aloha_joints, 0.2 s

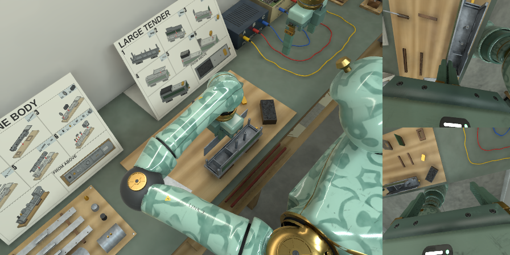R joints 142 57 -110 112 -104 121 -169, 415 -280 280, 0 0 -100, 0 -100 0, 110. L joints 97 22 -83 112 127 -117 39, 421 42 135, 7 -3 -100, -100 -1 -7, 2. Torso joints 294. Base. Camera 88 438 948, 42 -36 -83, -71 -71 -4
[1.700, 0.390, -1.443, 1.955, 2.208, -2.043, 0.681, 0.02, 2.482, 1.001, -1.915, 1.959, -1.818, 2.110, -2.944, 1.00, 0.294, 0.000, 0.000, 0.000]

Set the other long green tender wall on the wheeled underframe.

[1.693, 0.378, -1.442, 1.980, 2.200, -2.038, 0.716, 0.00, 2.483, 1.001, -1.915, 1.960, -1.817, 2.111, -2.944, 1.00, 0.294, 0.000, 0.000, 0.000]
